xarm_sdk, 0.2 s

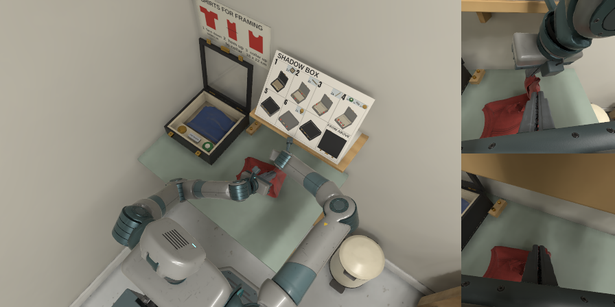R 747 75 161, 45 26 -85, 25 -95 -16, 3. L 625 60 205, 77 -10 -63, -1 -99 14, 3. Base. Camera 61 -284 1565, 35 36 -87, 61 -79 -9
right.set_servo_cartesian([747.1, 75.4, 161.1, -169.1, -29.8, 9.1])
right.set_gripper_position(19)
left.set_servo_cartesian([625.4, 60.4, 205.4, 167.3, -49.9, 9.4])
left.set_gripper_position(19)
base.move(0.0, 0.0, 0.0)

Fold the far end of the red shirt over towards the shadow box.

right.set_servo_cartesian([742.2, 100.4, 154.1, -169.8, -28.8, 8.9])
right.set_gripper_position(2)
left.set_servo_cartesian([619.6, 94.6, 196.5, 165.5, -49.0, 9.7])
left.set_gripper_position(15)
base.move(0.0, -0.1, 0.0)
